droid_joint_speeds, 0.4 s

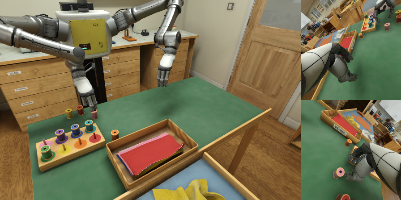R joints 93 60 -99 124 -131 65 -82, 539 -155 853, 0 1 -100, 100 0 0, 44, tips 14 21 134, 25 81 136, 7 81 136, -11 44 71. L joints 110 71 -123 118 92 -19 15, 628 217 937, 0 0 -100, -64 77 0, 50, tips 13 -18 134, 25 -84 135, 7 -83 135, -11 -84 131. Torso joints 644. Base. Camera 1289 -303 1360, -69 47 -55, 54 84 4

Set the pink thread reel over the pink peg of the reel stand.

[-0.12, -0.10, -0.01, 0.07, -0.17, 0.11, 0.17, 0.58, 0.000, 0.000, 0.000, 0.000, 0.000, 0.000, 0.000, 0.000, 0.000, 0.000, 0.000, 0.000, 0.00, 0.00, 0.00, 0.00, 0.00, 0.00, 0.00, 0.52, 0.000, 0.000, 0.000, 0.000, 0.000, 0.000, 0.000, 0.000, 0.000, 0.000, 0.000, 0.000, 0.000, 0.000, 0.000, 0.000]
